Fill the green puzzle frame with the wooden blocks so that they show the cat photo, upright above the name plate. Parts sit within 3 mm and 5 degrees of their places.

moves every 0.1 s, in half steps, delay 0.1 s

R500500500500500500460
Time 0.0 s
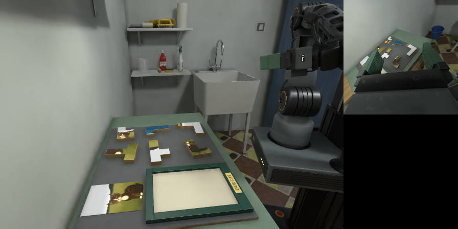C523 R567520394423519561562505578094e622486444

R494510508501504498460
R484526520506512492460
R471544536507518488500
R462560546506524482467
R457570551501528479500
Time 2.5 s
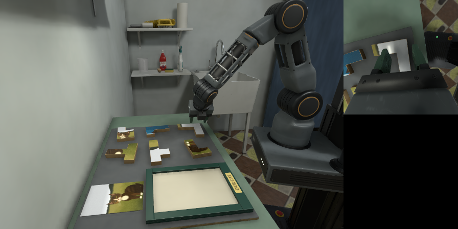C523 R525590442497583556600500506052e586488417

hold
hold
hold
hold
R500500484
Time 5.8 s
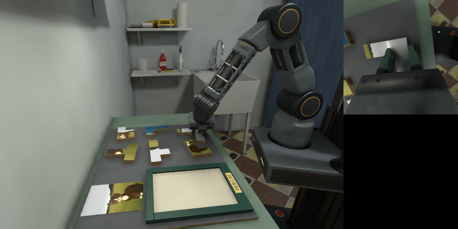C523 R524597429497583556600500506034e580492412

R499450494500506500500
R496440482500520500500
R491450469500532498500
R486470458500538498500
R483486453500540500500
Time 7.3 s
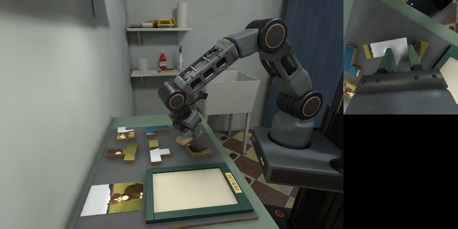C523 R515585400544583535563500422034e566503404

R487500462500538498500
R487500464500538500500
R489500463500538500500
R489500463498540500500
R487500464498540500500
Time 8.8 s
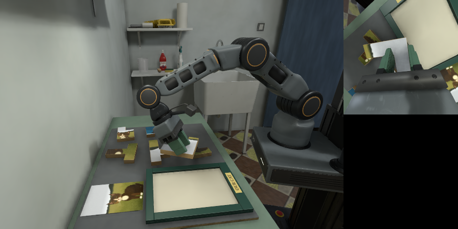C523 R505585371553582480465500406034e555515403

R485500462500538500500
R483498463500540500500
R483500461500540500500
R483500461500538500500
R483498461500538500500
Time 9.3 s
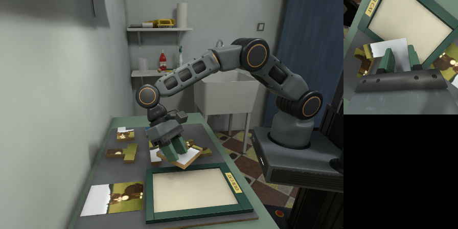C523 R500585360542582462432501427034e555515402

R480498459500538502500
R480500458500540502500
R480500458498540500500
R479498456498538500500
R479498454500538500500
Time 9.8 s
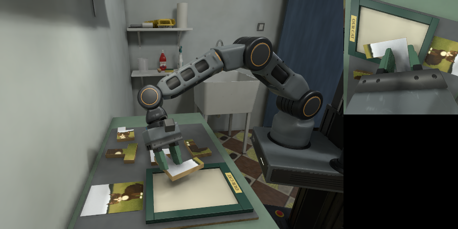C523 R495585350527583451412501453034e557514400

R476500450500538500500
R473504447500540500500
R476518452500536500500
R483536465500530502500
R491538481500520502500
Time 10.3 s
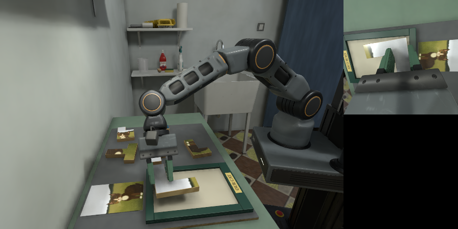C523 R489590337509583445401501485034e557516395

R496522493
R498508499500502500500
hold
R500500502
hold
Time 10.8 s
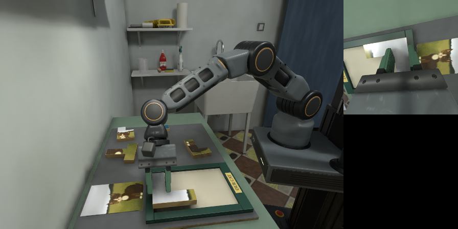C523 R489592336508583445401501488034e557517394

hold
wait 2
R504504499
R506508499
R504508499
R502506501
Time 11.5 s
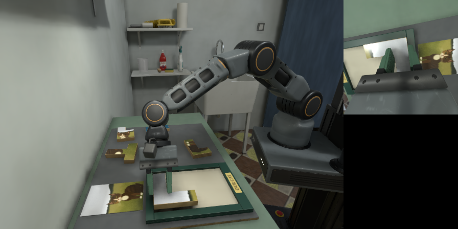C523 R489593336508583445401501488034e557517394

R502508501
R500510500
R500508498500498500500
R497506497
R498504499
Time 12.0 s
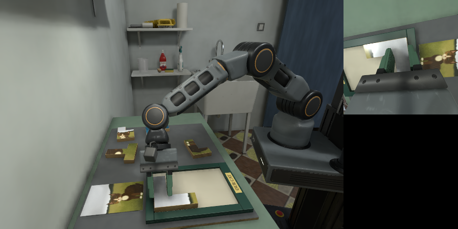C523 R489595336508583445401501487034e556518394

R500506500
R500506500
hold
hold
R500500500500500500510
R500502500500500500507
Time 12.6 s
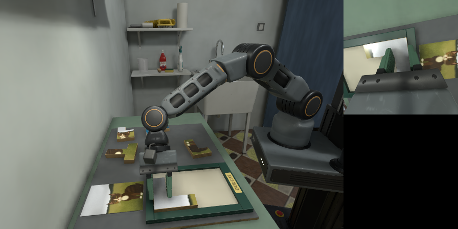C523 R489596336509583445401501487034e556519394

hold
hold
R500498500
R500484500
R500462500500500500510
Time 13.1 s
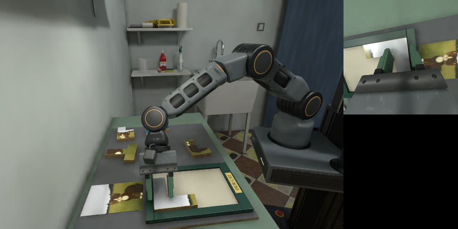C523 R489596336509583445401501487041e556518394

R492446516498502500500
R481440540496504501500
R467454569495506497500
R457476588494506493500
R452496600494506491500
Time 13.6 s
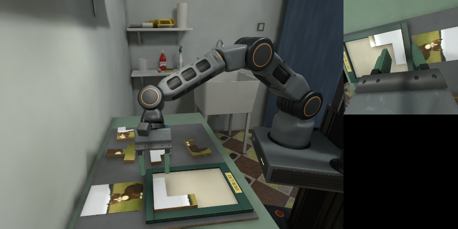C523 R483584349508581442401503490051e556515401

R450500602492506492500
R451498604492504492500
R451500604490502494500
R450502602491500498500
R450500602492500502500
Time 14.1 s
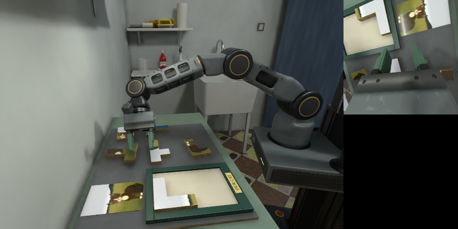C523 R468584379511575435401508493051e547526414

R451504598493502506500
R453512595494502508500
R459524580496502507500
R470536556497502507500
R485532530
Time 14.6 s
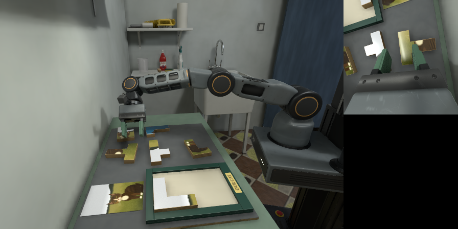C523 R459588398506573432400502494051e540545426

R493514512
R499502502
hold
hold
R500502498
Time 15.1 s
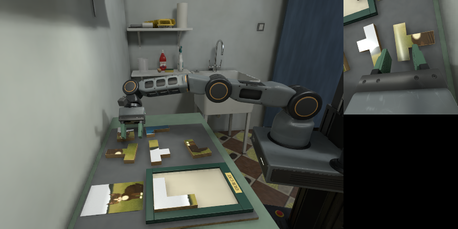C523 R458590399505573432400501494051e540548426

R500512490498500500500
R500524482
R500532482
R499534488
R499524496
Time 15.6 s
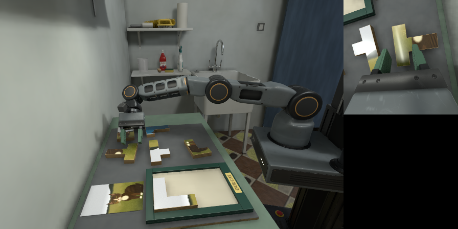C523 R458596396505572431400501494051e539550425

R500512498
hold
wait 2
R500500502500500500460
R500500502500500500460
R500500500500500500460
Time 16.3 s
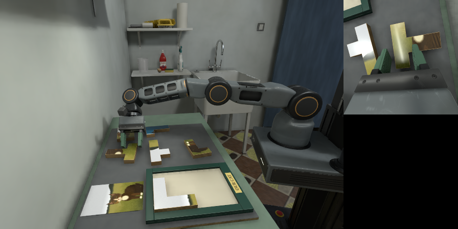C523 R458598396505572431400501494051e539551425

hold
R500500500500500500460
R500500500500500500465
hold
hold
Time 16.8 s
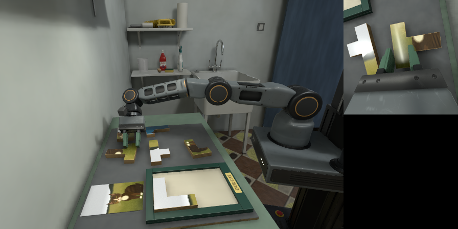C523 R458598396505572431400501494034e539551425

R500488500
R500470500
R505450497500506498500
R516440488497514495500
R529446475493522489500
R543466463492526483500
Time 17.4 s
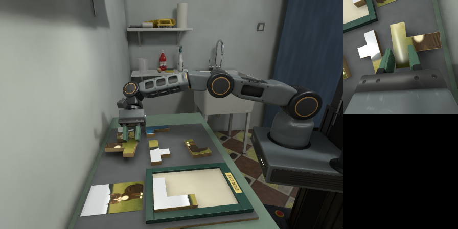C523 R460587394502571430400504501034e543534424

R550484457493530481500
R553494455494532483500
R551498457496534484500
R550500457499536486500
R548500460500536490500
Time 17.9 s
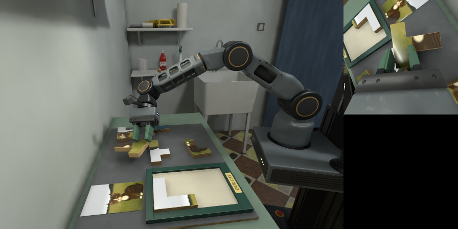C523 R474584382489568428408520532034e555512419

R546500460502536491500
R545500463503538493500
R545500463505538495500
R547500462505538495500
R546500460505536497500
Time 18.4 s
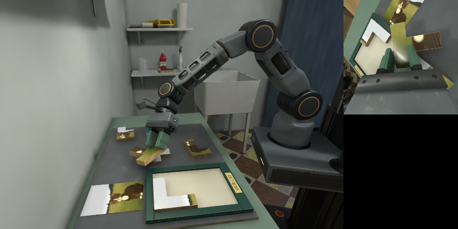C523 R485584373471571436423523560034e569499413

R548500460506536499500
R550500459508538500500
R554500458508538500500
R555500456509536502500
R550500461507532504500
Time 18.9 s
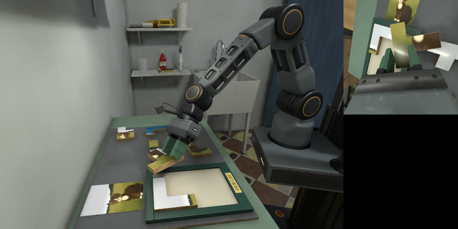C523 R500585361451575456451518585034e583491406

R540500468505524503500
R531500476504516501500
R528502479506514501500
R529500477505514503500
R545498465506520507500
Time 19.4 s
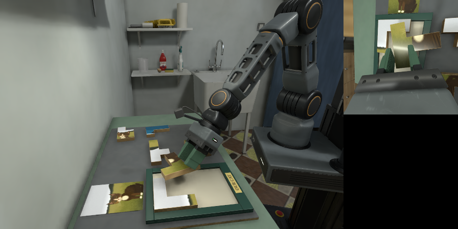C523 R509585354443576469467512593034e590489402

R564498448508526508500
R577500436509526510500
R582506437510520508500
R565518452510514506500
R542532468509510502500
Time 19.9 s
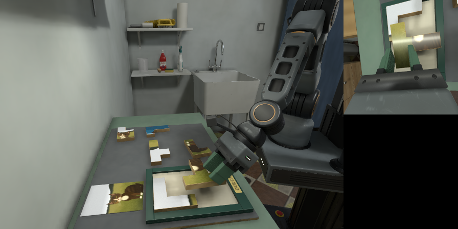C523 R526585341433573487484503599034e597489393

R519530483
R507518494
hold
hold
R500500500
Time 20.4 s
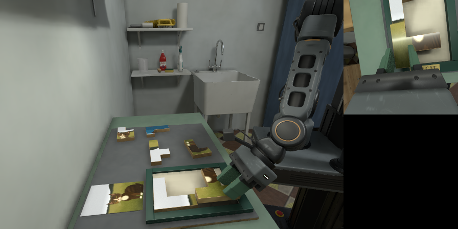C523 R529590338432573491487501599034e596491389

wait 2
R500500502
R501502504
R501506504502500500500
R500510502
R500510500
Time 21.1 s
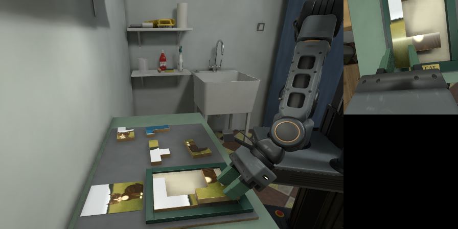C523 R530592338432573491487500599034e595491389

R500508500
R499508502
R499510502
R500510500
R501508498
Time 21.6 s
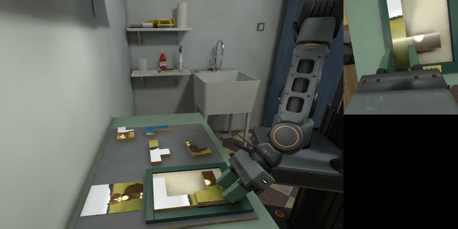C523 R529594339432573491487500599034e594492387

R501506498
R500506498
R500506500
R500504500
hold
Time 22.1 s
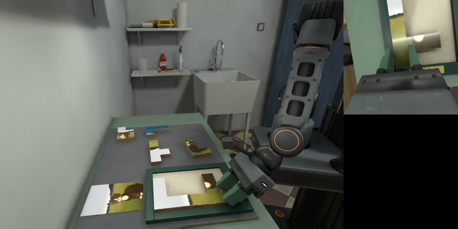C523 R529596338432573491487500599034e594493386

R500500500
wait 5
R500500500500500500510
R500500500500500500507
hold
hold
R500488502
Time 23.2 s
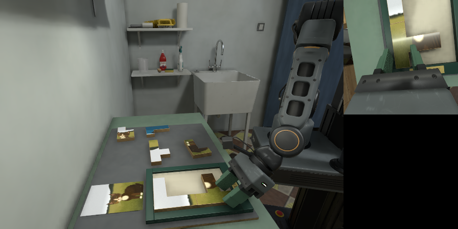C523 R529596338432573491487500599041e594493386

R500466502498502500500
R498450511497508503540
R495444530493520504540
R491454549490532502540
R488472562492538502540
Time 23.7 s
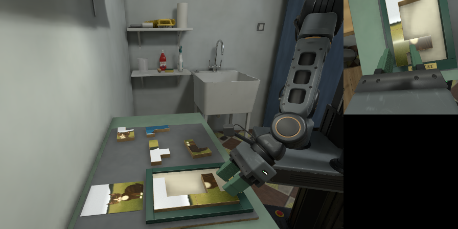C523 R529584344430571497500505600055e598488394

R487490565496540499533
R488500562497542497500
R490502560497542497500
R491502558498540499500
R493500555498540499500
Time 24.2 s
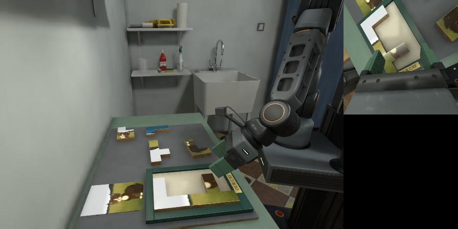C523 R526583358434573518533508594088e598488397

R492500553497540497500
R492500553497542497500
R494500553497540497500
R494500551497540497500
R494500551499540496500
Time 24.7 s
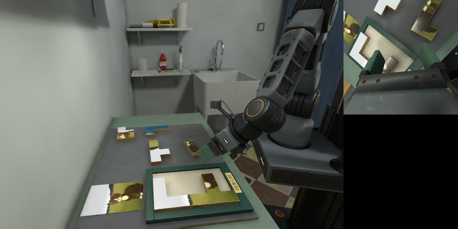C523 R524583374448575540568509573088e595488398

R494502551499540496500
R496504552499540496500
R494508553499540494500
R494512553499540494500
R496520552501538494500
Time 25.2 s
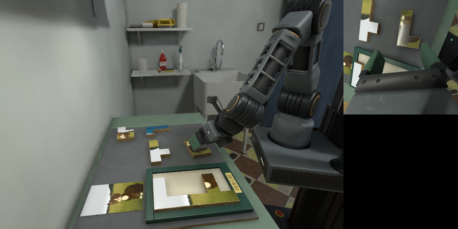C523 R522585386466578553588506547088e589490398

R497530548504534491500
R496530536504526491500
R498516517501514496500
R501504504500504498500
hold
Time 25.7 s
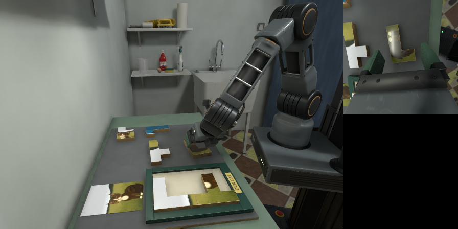C523 R522590395484578560597500525088e583493398

hold
R496512511
R494524520
R494534518
R496532511
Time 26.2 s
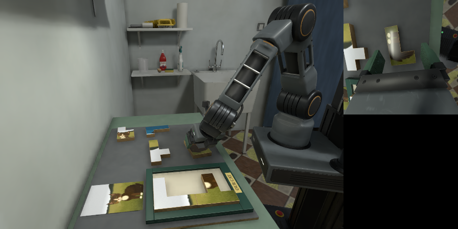C523 R521595398484578560597500526088e580495398

R499524504
R500512500
R500504500
hold
hold
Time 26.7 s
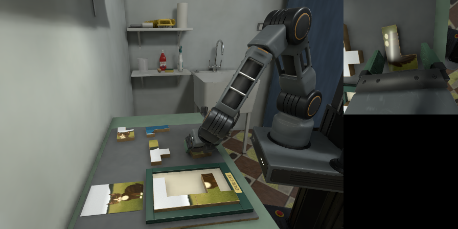C523 R521598398484578560597500526088e578496397

R500500500502500500460
R500500500502500500460
R500500500500498500460
hold
R500500500500500500460
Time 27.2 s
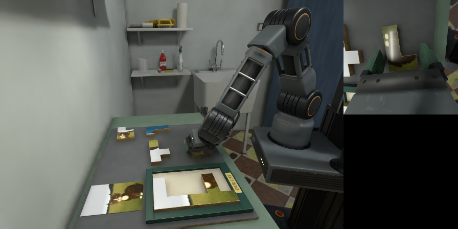C523 R521598398484578561596500527074e578496397

R500500500500500500460
R500500500500500500490
R500500500500500500490
R500488500500500500490
R500468500
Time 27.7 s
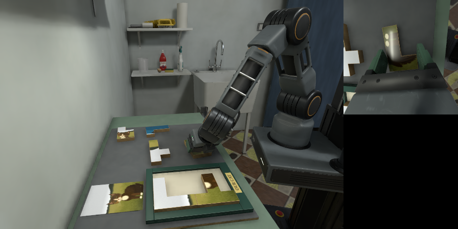C523 R521596398484578561596499527071e579496397

R500458498498492500500
R499460496497480503500
R496470493495468505500
R495476489495462505500
R497482486495462503500
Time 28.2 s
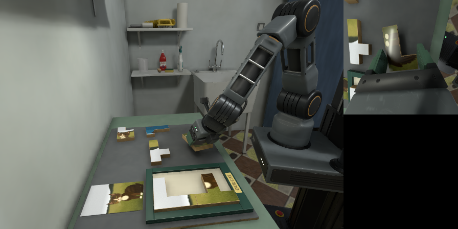C523 R520588397470579553589503545071e588490402

R498486484497462503500
R500490482497460503500
R499492480498460500500
R500494482498460500500
R500496482498460500500
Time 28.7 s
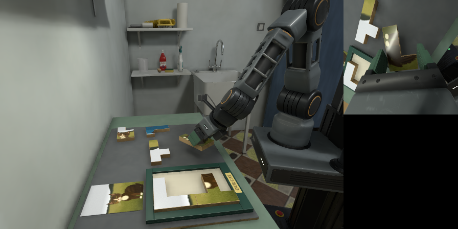C523 R520586391451580535564506576071e595486406

R500496482498460500500
R500496482500460500500
R500496482500460500500
R501498479500460500500
R502498481500462502500
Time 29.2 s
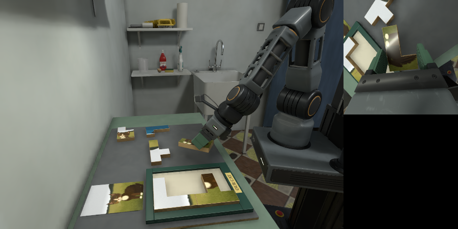C523 R520585386442580515532506594071e600485409

R502498481500462502500
R502500481500460500500
R502500481500460500500
R502500481502460500500
R504498481502460501500
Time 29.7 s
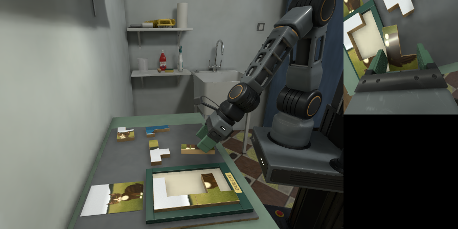C523 R520585382440580496500506600071e602484411

R504498481500460502500
R504500481500462500500
R504500481502462500500
R502500481502460501500
R504498483500460502500
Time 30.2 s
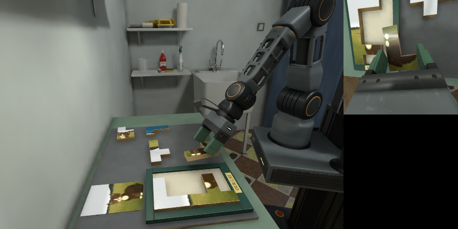C523 R521585376445580474461504592071e602484412

R504500483500460502500
R504500483502460501500
R504500481502460501500
R506498480500462502500
R506500482500462502500
